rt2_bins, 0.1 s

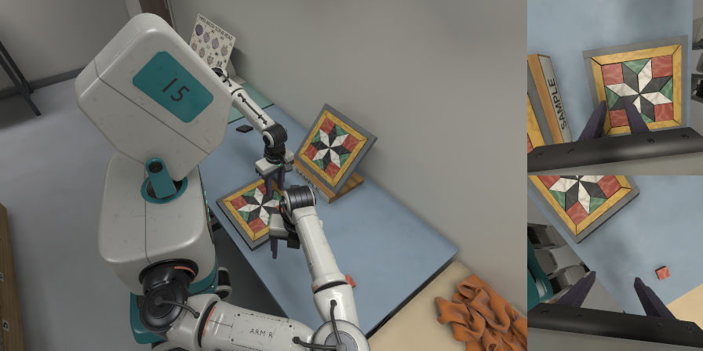R 350 -100 131, 0 0 -100, 90 -43 0, 90. L 387 203 63, 0 0 -100, -94 -34 0, 40. Camera 178 -481 927, 16 65 -74, 96 -26 -2

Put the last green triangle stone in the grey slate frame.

0 128 128 128 128 128 128 76 121 133 135 128 128 128 96
